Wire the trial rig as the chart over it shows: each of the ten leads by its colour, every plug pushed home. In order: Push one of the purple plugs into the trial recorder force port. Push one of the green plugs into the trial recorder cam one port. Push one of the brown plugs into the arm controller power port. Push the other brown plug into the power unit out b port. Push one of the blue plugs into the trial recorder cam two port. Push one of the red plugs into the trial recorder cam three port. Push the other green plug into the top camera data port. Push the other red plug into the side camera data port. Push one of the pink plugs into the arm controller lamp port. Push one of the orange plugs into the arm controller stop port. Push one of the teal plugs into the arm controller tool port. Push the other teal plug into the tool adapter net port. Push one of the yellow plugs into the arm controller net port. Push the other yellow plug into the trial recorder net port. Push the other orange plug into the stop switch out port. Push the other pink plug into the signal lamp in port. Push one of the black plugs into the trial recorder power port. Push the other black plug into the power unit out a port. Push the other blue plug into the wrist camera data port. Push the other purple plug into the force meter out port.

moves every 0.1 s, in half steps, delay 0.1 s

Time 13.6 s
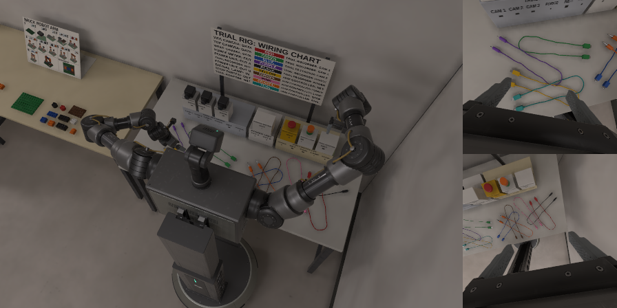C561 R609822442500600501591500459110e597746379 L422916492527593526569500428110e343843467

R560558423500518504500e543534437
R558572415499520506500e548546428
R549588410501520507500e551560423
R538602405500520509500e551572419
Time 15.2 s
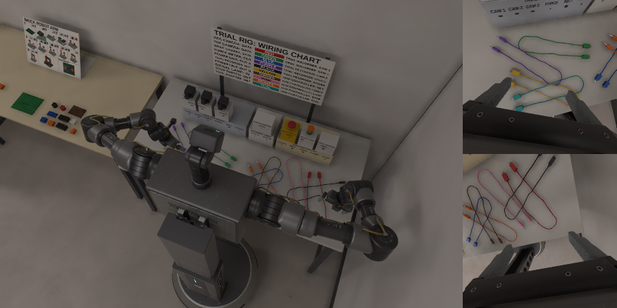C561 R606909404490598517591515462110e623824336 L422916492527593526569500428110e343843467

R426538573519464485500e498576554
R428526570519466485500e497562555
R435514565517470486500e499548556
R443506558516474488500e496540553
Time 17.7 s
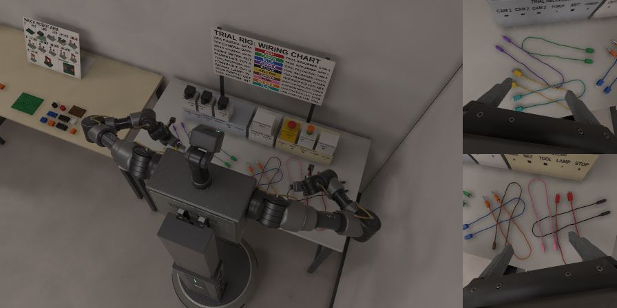C561 R580916429498593537600500506110e622844357 L422917494526592528574500432103e343843467

L498504508500494500500
L498504508503494499500
L499504506503494499497
L499502506500494500500
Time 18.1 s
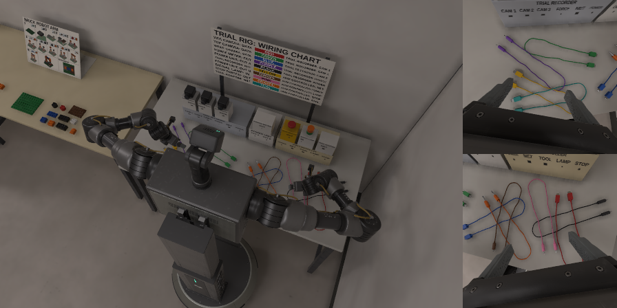C561 R580916429498593537600500506110e622844357 L421918496525592530577500436100e343844468

L501502507500494500500
L500504509500494500500
L500504509500494500497
L498502508501494498500
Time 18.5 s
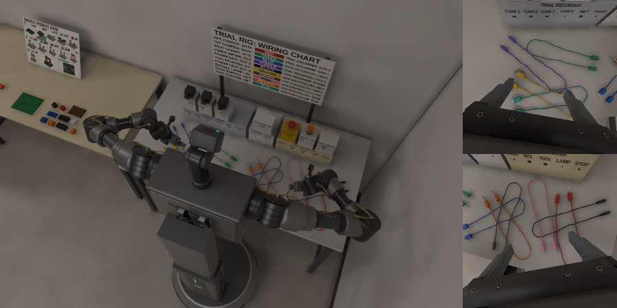C561 R581916429498593537600500506110e622844357 L421919498524592531579500439097e344845468

L498502508501494498500
L498504508500494500500
L499504506500494500497
L498504508502494501500
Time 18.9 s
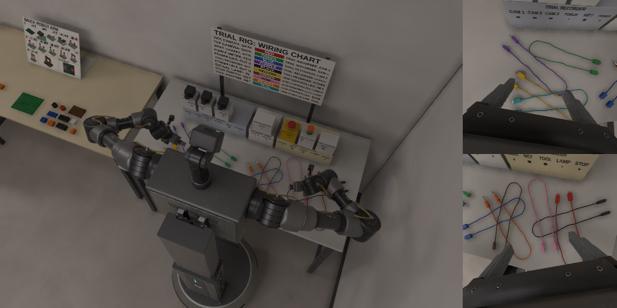C561 R580916429498593537600500506110e622844357 L421919499523592532582500443094e345846468

L498502508502494501500
L501502507500494500500
L500504509501494498500
L498504508501494498500
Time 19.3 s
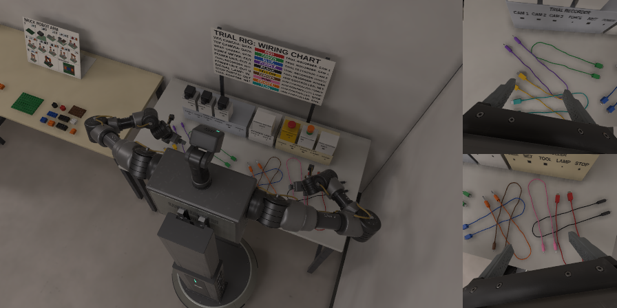C561 R580916429498593537600500506110e622844357 L421920501521592534584500446094e345846469

L498504508500494500496
L498502508500494500500
L499504506500494500495
L499504506501494498500
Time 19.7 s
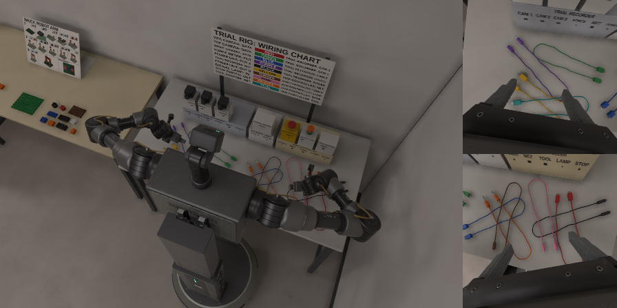C561 R580916429498593537600500506110e622844357 L421921502520592535586500450089e346847469

L499504506500494500500
L498502508502494501500
L500502509502494501497
L500504509501494498500
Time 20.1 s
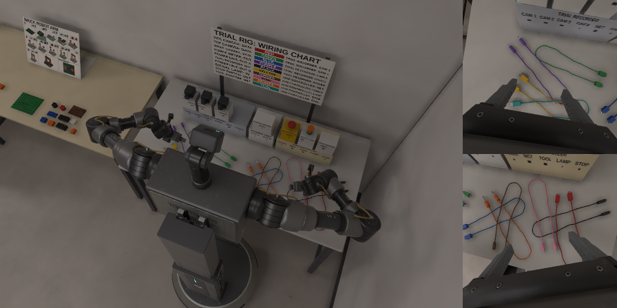C561 R580916429498593537600500506110e622844357 L420922504519591536589500454086e347848469

L498504508501494498500
L496502507500494500500
L498502508500494500497
L500504509500494500500
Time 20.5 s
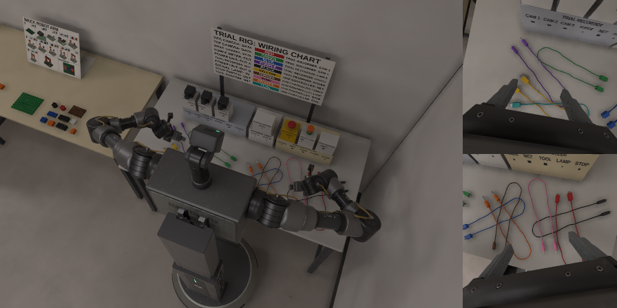C561 R580916429498593537600500506110e622844357 L420922506518591537590500457083e347848469

L500504509502494501500
L499504506502494501500
L499502506501494498497
L498502508501494498500
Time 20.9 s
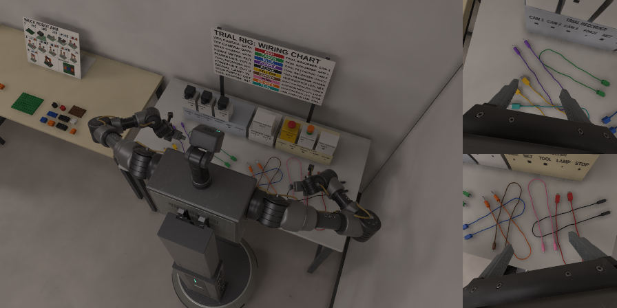C561 R581916429498593537600500506110e622844357 L420923507516591539592500462080e348849470

L498502508500494500500
hold
hold
L500500500
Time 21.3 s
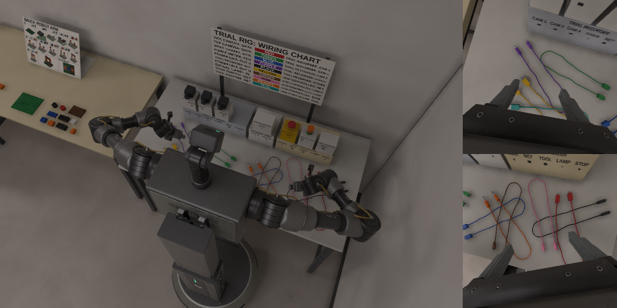C561 R580916429498593537600500506110e622844357 L420923508515591539593500464080e349849470

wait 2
L498502504500498500500
L499504506500496500497
L500504509501494498500
L498502508503494499500
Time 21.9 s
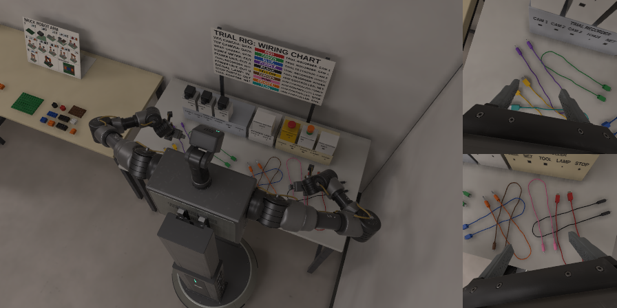C561 R580916429498593537600500506110e622844357 L419924509514591539594500466078e349850470

L498502508502494501500
L499504506500494500500
L498504508500494500500
L498504508500494500496
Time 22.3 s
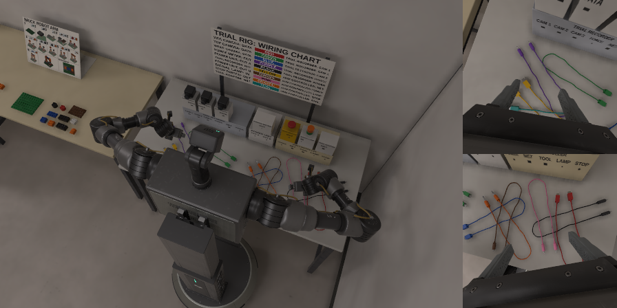C561 R580916429498593537600500506110e622844357 L419925511513591540595500470077e350850471

L500502509502494501500
L501502507503494499500
L499504506501494498500
L496504507500494500497
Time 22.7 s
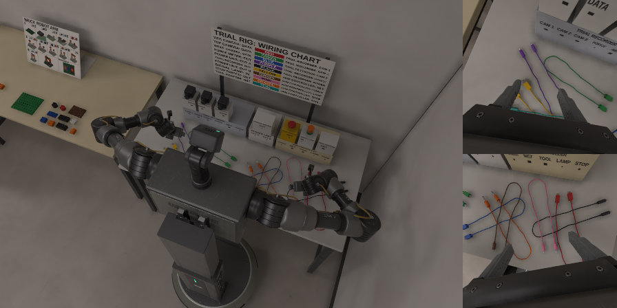C561 R580916429498593537600500506110e622844357 L419925512511590542596500474073e351851471

L498504508500494500500
L498502508500494500500
L498502508500494500500
L498502508502494501497
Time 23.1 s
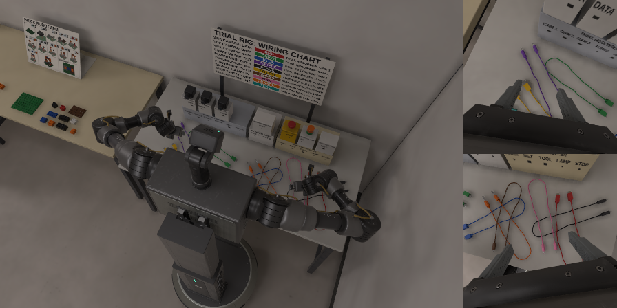C561 R580916429498593537600500506110e622844357 L419926514510590542598500478070e351852471

L500504509502494501500
L501504507500494500500
L499504506500494500500
L498502508501494498500
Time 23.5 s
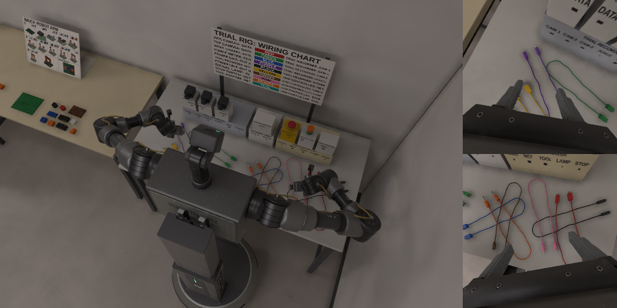C561 R580916429498593537600500506110e622844357 L418927516507590543598500483067e353853472

L498504508501494498500
L496504507502494501496
L499504506502494501500
L498502508500494500495
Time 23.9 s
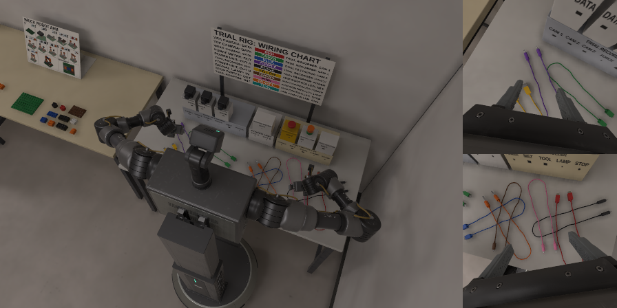C561 R580916429498593537600500506110e622844357 L418928517506590544599500487067e354854472

L500502509500494500500
L500502509500494500500
L499504506500494500500
L497504505502494501497
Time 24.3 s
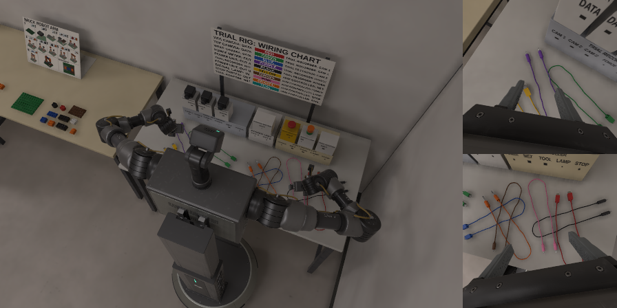C561 R580916429498593537600500506110e622844357 L418928519504590544600500491062e355854473

L498504508502494501500
L498504508500494500500
L498502508501494498500
L499504506501494498497
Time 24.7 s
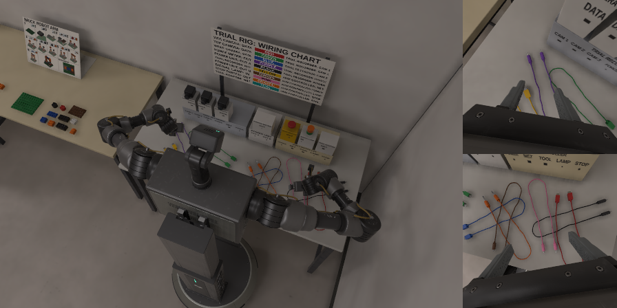C561 R580916429498593537600500506110e622844357 L417929520502589545600500495059e356855474

L499504506502494501500
L498502508502494501500
L498502508500494500500
L498504508500494500497
